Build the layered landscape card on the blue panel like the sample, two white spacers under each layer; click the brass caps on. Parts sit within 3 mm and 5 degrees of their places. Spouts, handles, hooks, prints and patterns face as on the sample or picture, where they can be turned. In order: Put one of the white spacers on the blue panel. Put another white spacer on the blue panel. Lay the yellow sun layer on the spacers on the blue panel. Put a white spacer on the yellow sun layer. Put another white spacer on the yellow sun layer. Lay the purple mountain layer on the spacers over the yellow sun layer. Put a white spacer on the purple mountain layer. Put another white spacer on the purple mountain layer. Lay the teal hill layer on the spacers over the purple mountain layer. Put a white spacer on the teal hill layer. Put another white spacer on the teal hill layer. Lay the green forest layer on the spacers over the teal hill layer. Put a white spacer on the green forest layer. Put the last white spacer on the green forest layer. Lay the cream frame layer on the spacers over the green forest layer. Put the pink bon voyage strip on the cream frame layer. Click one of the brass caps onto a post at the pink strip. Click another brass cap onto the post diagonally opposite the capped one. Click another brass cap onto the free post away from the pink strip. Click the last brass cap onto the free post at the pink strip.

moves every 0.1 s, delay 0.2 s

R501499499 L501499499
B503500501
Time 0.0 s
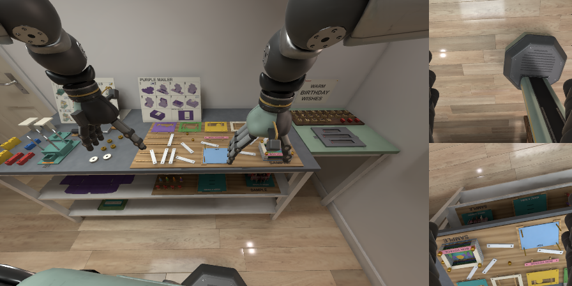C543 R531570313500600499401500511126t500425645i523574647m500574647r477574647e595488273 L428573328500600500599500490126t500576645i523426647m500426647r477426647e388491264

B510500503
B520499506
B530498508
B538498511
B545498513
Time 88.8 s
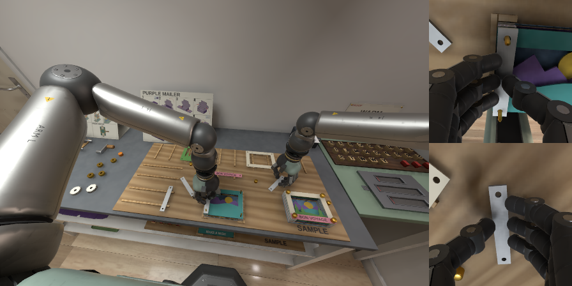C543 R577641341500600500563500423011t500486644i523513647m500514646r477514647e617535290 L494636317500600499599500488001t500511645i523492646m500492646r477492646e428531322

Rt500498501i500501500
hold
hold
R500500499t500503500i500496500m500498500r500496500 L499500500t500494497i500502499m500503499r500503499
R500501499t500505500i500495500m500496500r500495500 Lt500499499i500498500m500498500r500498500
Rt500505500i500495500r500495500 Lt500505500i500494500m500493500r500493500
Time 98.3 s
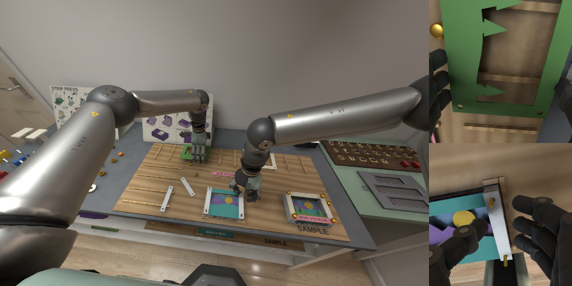C543 R533629321500600499595500468031t500475645i523524647m500524646r477524646e596526301 L484637378499600499512501599106t500565645i523442647m500441647r477441646e438539325

R521503535500528499500t500488500i500512500m500512500r500512500 L518489453499500500500e493481495
R521504534500529499500t500487500i500512500m500512500r500512500 L518492451
R521504534500528499500t500487500i500512500m500512500r500512500 L518495452
R520504534501528500500t500487500i500512500m500512500r500512500 L519495453e505487497
R521505534501528500500t500487500i500512500m500512500r500512500 L519495452e510486497
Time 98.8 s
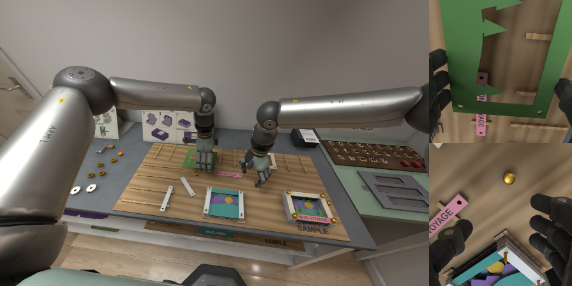C543 R544629341500600498565499424066t500458645i523541647m500541647r477541647e597529301 L494629355500600499511501599106t500565645i523442647m500441647r477441646e432531323

R522505534500528499500t500487500i500511500m500512500r500512500 L519495451
R520505533500527499500t500487500i500511500m500511500r500511500 L518496452499500500500
R520504534501528499500t500486500i500511500m500511500r500511500 L518497454
R519505532500527499500t500488500i500512500m500511500r500511500 L516501460
R518507529500523500500t500491500 L512505468
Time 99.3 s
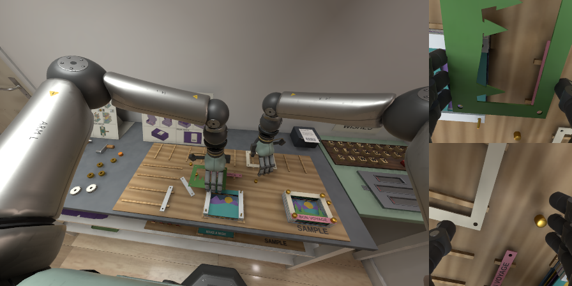C543 R554632358500600498522498402098t500442645i523557647m500558647r477558647e594534304 L503627332500600499511501599106t500565645i523442647m500441647r477441646e435527322

R512509520501514500500 L507510480
R506509511 L503512489
R502505504 L501508496
L500502498
hold
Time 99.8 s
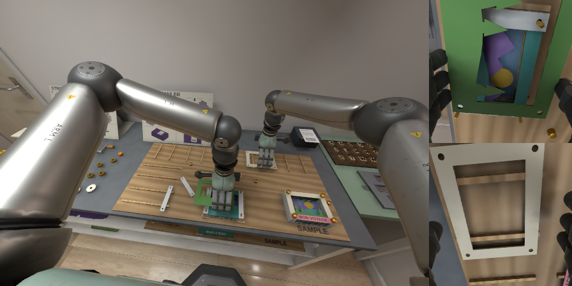C543 R563636372500600498488498401122t500429645i523569647m500569647r477569647e587541308 L509631317500600498511502599106t500565645i523442647m500441647r477441646e441530323

hold
hold
hold
L499499500
L499499501
hold
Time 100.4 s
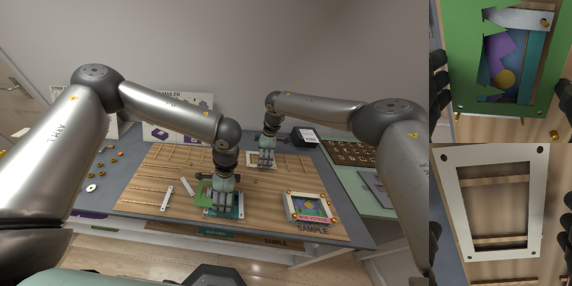C543 R563636373500600498488498401122t500429645i523569647m500569647r477569647e587541308 L510632317500600498512502599106t500565645i523442647m500441647r477441646e442531323

hold
hold
L505501496501500501500
L510502493e516499500
L513501492
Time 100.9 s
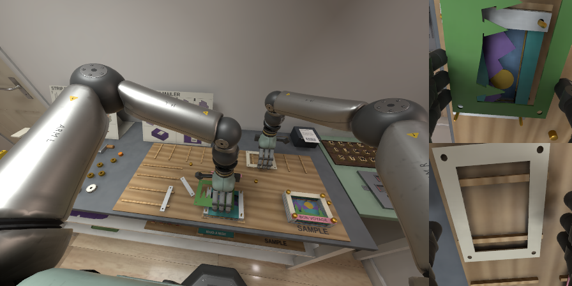C543 R563636373500600498488498401122t500429645i523569647m500569647r477569647e588541308 L511632317500600498511502599106t500565645i523442647m500441647r477441646e443531323

L514501492
L513501492501500501500
L511501494
L507501495
L503502497
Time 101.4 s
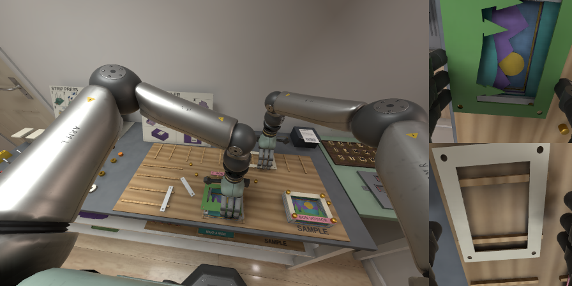C543 R563637373500600498488498401122t500429645i523569647m500569647r477569647e587542308 L517633313498600499511501599106t500565645i523442647m500441647r477441646e452531323

L501504499
L500507499
L499509499
L499510499
L499507499
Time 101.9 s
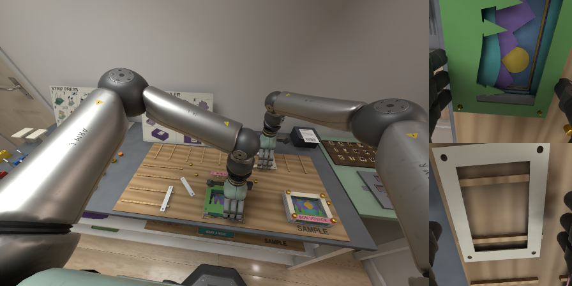C543 R563637373500600498488498401122t500429645i523569647m500569647r477569647e587542308 L519636313498600499511501599106t500565645i523442647m500441647r477441646e453533323

L499503500
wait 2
Lt500494502i500504501
Lt500498500i500501500m500501500r500501500
Lt500501500i500499500m500499500r500499500
hold
Lt500501500i500499500m500499500r500499500
Lt500501500i500499500m500499500r500499500
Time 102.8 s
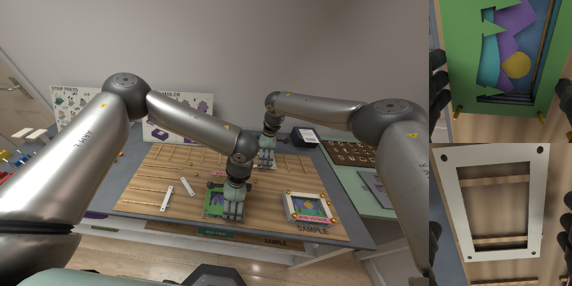C543 R563637373500600498488498401122t500429645i523569647m500569647r477569647e587542308 L518639313498600499511501599109t500567644i523440647m500440646r477440646e454535324

Lt500503500i500497500m500497500r500497500
Lt500505500i500493500m500493500r500493500
Lt500503500
Lt500500501
hold
hold
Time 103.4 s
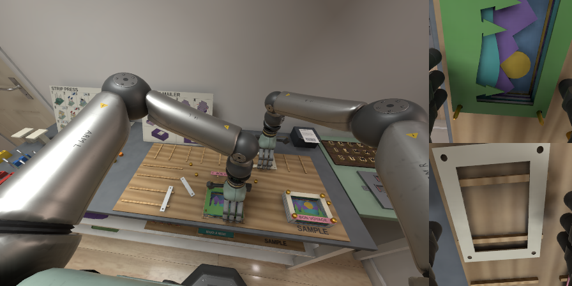C543 R563637373500600498488498401122t500429645i523569647m500569647r477569647e587542308 L518639313498600499511501599120t500570645i523433646m500433646r477433646e454535324

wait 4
L498489499500502500500t500496500i500504500m500504500r500504500
L494478501500505500500t500493500i500507500m500508500r500508500
L482474507500512500500t500490500i500510500m500510500r500510500
L470478513500518499500t500490499i500511500m500511500r500511500
L459487518500523499500i500511500m500511500r500511500e458483495
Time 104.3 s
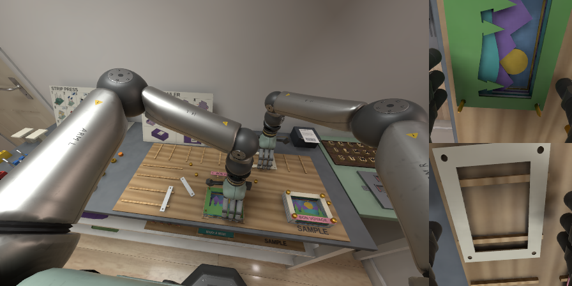C543 R563637373500600498488498401122t500429645i523569647m500569647r477569647e587542308 L517634313498600499515501599112t500566645i523437647m500437647r477437646e452532323

L452497521500525499500t500494499i500511500m500511500r500511500
L450503523500526499500t500494500i500511500m500511500r500511500
L450505523500526499500t500493500i500511500m500511500r500512500
L450506522500524500500t500491500i500512500m500512500r500512500
L452508521500522500500t500490500i500512500m500512500r500512500e462501489
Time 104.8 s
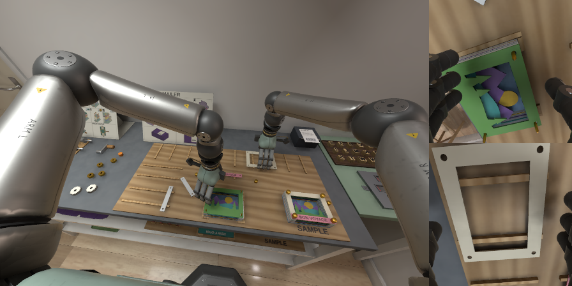C543 R563637373500600498488498401122t500429645i523569647m500569647r477569647e588542308 L493629325500600500559500581082t500554645i523455646m500455646r477455646e424525319

L460510519500516500500t500490500i500512500m500512500r500512500
L468511515500510500500t500490500i500512500m500512500r500512500
L479515509501506500500t500490500i500512500m500512500r500512500
L489516504501502500500t500489500i500512500m500512500r500512500
L497509501t500489500i500512500m500512500r500512500
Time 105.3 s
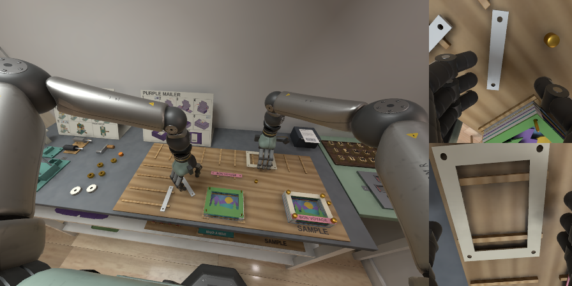C543 R563637373500600498488498401122t500429645i523569647m500569647r477569647e588542308 L472634335500600499580500560055t500543645i523470647m500471647r477471646e409527315

L500502500t500488500i500505500m500505500r500505500
Lt500488500i500505500m500505500r500505500
Lt500488500i500504500m500504500r500503500
Lt500488500r500503500
Lt500498499
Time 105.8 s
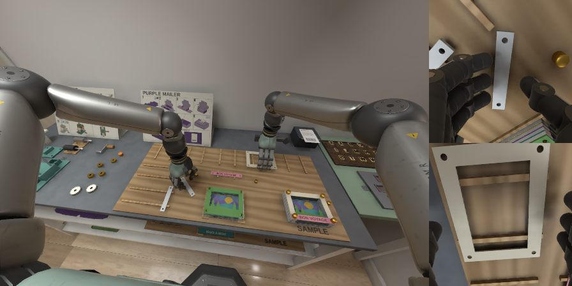C543 R563637373500600498488498401122t500429645i523569647m500569647r477569647e588542308 L469639336500600500581500559026t500528645i523483647m500484647r477484647e407529315

L501499498t500496498i500504499m500503499r500504499
Lt500497500i500501500m500501500r500501500
Li500499500m500499500
L501499499t500497501m500499500
Lt500499500i500500499m500501500
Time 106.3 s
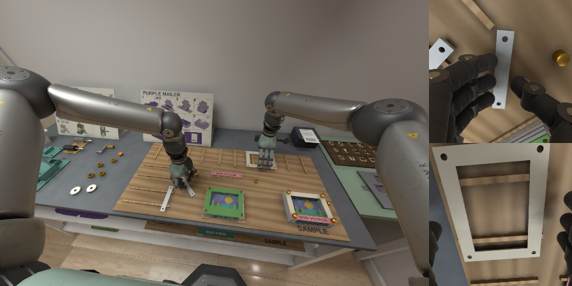C543 R563637373500600498488498401122t500429645i523569647m500569647r477569647e588542308 L469639336500600500581500559013t500518644i523488646m500488646r477488646e408529315

L500499499t500497498i500502499m500502499r500502499
L501502498t500499500i500500501m500499500r500499500
L503508497t500499501i500499501
L504510497m500499501
L502507498
L500504498
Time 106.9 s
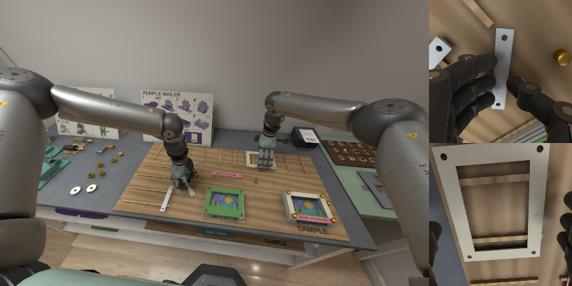C543 R563637373500600498488498401122t500429645i523569647m500569647r477569647e588542308 L470641336500600500581500559010t500515644i523487647m500487646r477488646e408531315

L500502499
hold
hold
hold
L500500498t500495500i500504500m500504500r500503501
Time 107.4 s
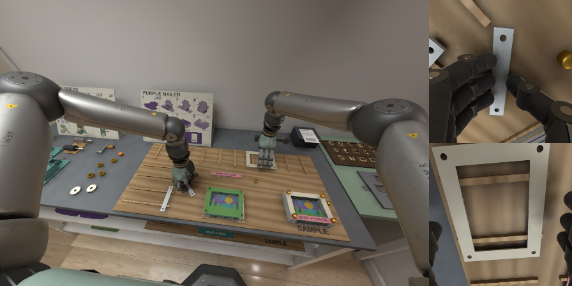C543 R563637373500600498488498401122t500429645i523569647m500569647r477569647e588542308 L470643335500600500581500559010t500515645i523487647m500487647r477487646e409532316

L499501498t500494500i500506500m500506500r500504501
Lt500494500r500505500
Lt500494500i500506500m500506500r500506500
Lt500497499i500502499m500502499r500503499
Lt500494497i500503498m500503498r500503498
Lt500491495i500504497m500505497r500505497
Li500505498
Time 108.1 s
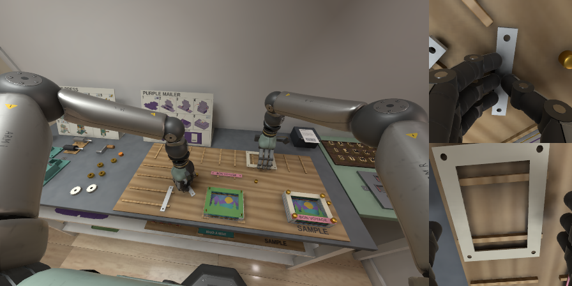C543 R563637373500600498488498401122t500429645i523569647m500569647r477569647e588542308 L470643335500600500581500559000t500509646i523492647m500492647r477492647e409532316

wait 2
L500499499
L501497499
L503491497500503500500
L506485495500507500500
L511482490500514500500
L517483486500520500500e514485501
L520484484500524500500e519485502
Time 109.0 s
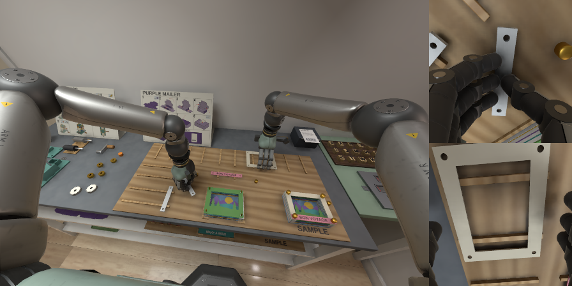C543 R563637373500600498488498401122t500429645i523569647m500569647r477569647e588542308 L471640334500600500584500554000t500510645i523492647m500492647r477492647e410530316

L521485483500524500500e518487502
L521485483500524500500
L520486483500524500500
L520487484500521500500
L520489484500517500500
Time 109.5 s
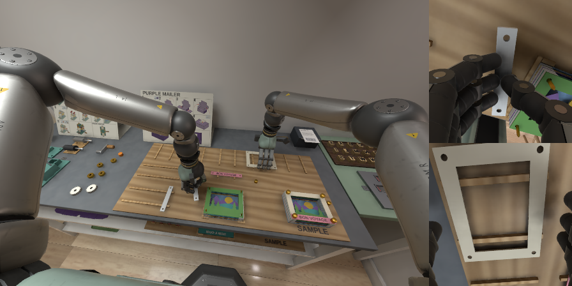C543 R563637373500600498488498401122t500429645i523569647m500569647r477569647e588542308 L483631326500600500600500510000t500510645i523492647m500492647r477492647e420521316

L515495488500510500500
L508502493
L503503496
hold
hold
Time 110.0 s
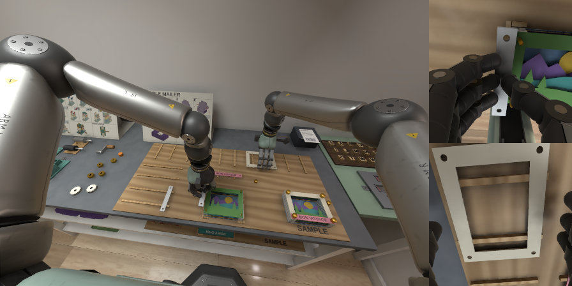C543 R563637373500600498488498401122t500429645i523569647m500569647r477569647e587542308 L491628320499600500599501488000t500510645i523492647m500492647r477492647e426519317

hold
L504501496
L508502494
L509503494
L507503494
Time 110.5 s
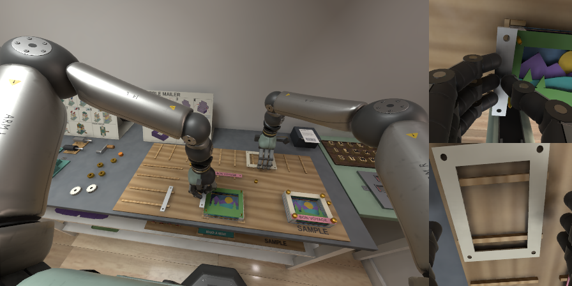C543 R563637373500600498488498401122t500429645i523569647m500569647r477569647e588542308 L492629319500600500599500489000t500510645i523492647m500492647r477492647e428520318

L504502495
L501502497
L500505499
L500507500
L500508500
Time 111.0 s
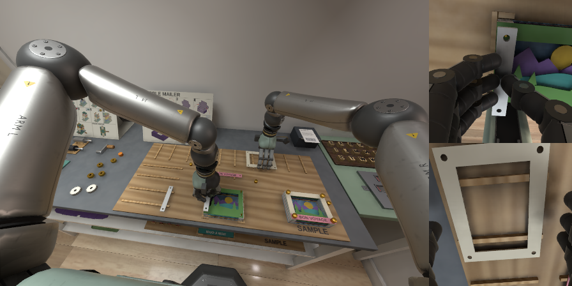C543 R563637373500600498488498401122t500429645i523569647m500569647r477569647e588542308 L495631317500600500599500489000t500510645i523492647m500492647r477492647e431521319

L499508499
L499506498
L500503499
hold
hold
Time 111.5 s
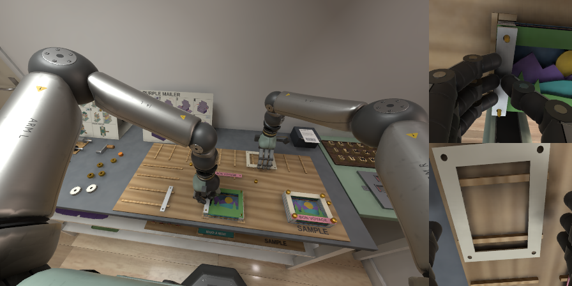C543 R563637373500600498488498401122t500429645i523569647m500569647r477569647e588542308 L495635317500600500599500489000t500510645i523492647m500492647r477492647e431524320

hold
Lt500492496i500504498m500504498r500504498
Lt500499498i500499499m500500499r500499499
Lt500506500i500494500m500494500r500494500
Lt500508500i500492500m500493500r500493500
Lm500493500
Lm500496500
Li500499500
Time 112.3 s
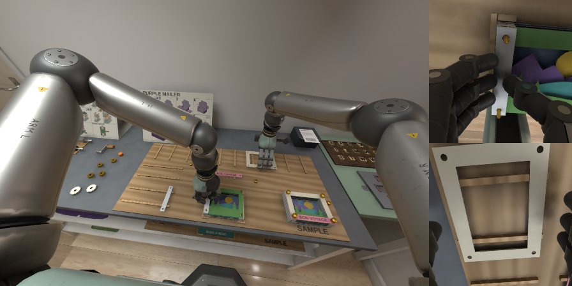C543 R563637373500600498488498401122t500429645i523569647m500569647r477569647e588542308 L495635317500600500599500489008t500513645i523487646m500488647r477487646e431524320

Lr500499500
hold
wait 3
L496495499t500497500i500503500m500503500r500503500e498494497
L491490500t500497499i500502500m500501500r500501500e491492495
L477492502t500499500i500501500e476495494
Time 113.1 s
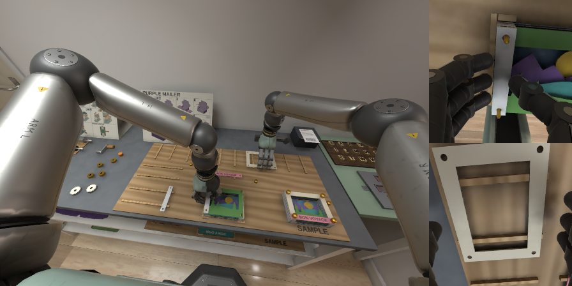C543 R563637373500600498488498401122t500429645i523569647m500569647r477569647e587542308 L494634317500600500599500489015t500517645i523485647m500484647r477484646e431522319

L463496503t500499500m500501500r500501500e463499491
L454500504t500496498i500502499m500502499r500502499e456501488
L450502505t500500501i500501500m500501500r500501500e453502484
L450502506t500497500i500502500m500501500r500501500e451508482
L451502505500500500500t500495498i500503499m500503499r500502499e449518480
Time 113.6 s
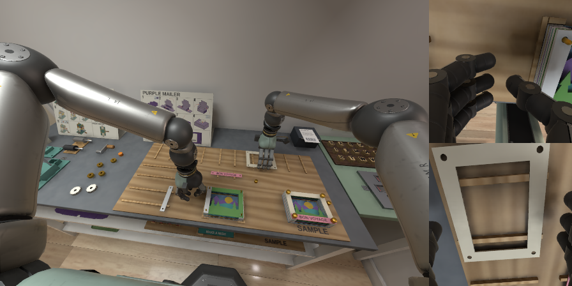C543 R563637373500600498488498401122t500429645i523569647m500569647r477569647e588542308 L477633319500600500599500489010t500514644i523486646m500486646r477486646e416521315

L456503504t500501500i500500501m500501500r500501500
L462505504t500502501i500499501
L475507503m500499501
L488508501e491513497
L497505499
